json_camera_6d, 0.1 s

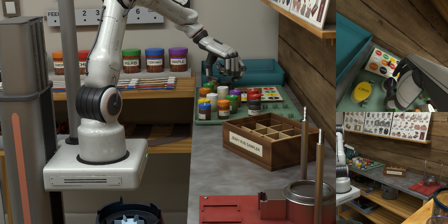R 226 -113 2075, 10 97 23, 95 -2 -32, 25, tips 24 34 155, 24 99 156, 9 62 105, -14 57 94, -30 56 84. Base. Camera 509, -4 -96 -26
{"arm": {"position": [0.226, -0.113, 2.075], "rotation": [0.304, -0.252, 0.919, 0.948, -0.017, -0.319], "gripper": 0.025, "thumb": [0.024, 0.034, 0.155], "index": [0.024, 0.099, 0.156], "middle": [0.009, 0.062, 0.105], "ring": [-0.014, 0.057, 0.094], "little": [-0.030, 0.056, 0.084]}, "base": [0.000, 0.000, 0.000]}

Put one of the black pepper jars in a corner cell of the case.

{"arm": {"position": [0.227, -0.111, 2.075], "rotation": [0.304, -0.253, 0.918, 0.948, -0.017, -0.319], "gripper": 0.020, "thumb": [0.024, 0.040, 0.155], "index": [0.024, 0.094, 0.156], "middle": [0.009, 0.062, 0.106], "ring": [-0.014, 0.057, 0.094], "little": [-0.030, 0.056, 0.084]}, "base": [0.000, 0.000, 0.000]}
